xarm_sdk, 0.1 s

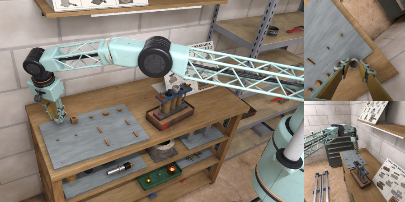R 774 805 60, 13 -17 -98, 77 64 0, 39. Camera -273 1015 947, 65 -47 -59, -51 -85 11
arm.set_servo_cartesian([774.3, 805.2, 60.3, -179.8, 12.5, 129.5])
arm.set_gripper_position(186)

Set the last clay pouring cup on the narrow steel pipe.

arm.set_servo_cartesian([773.8, 804.5, 76.3, -179.8, 12.5, 129.5])
arm.set_gripper_position(140)
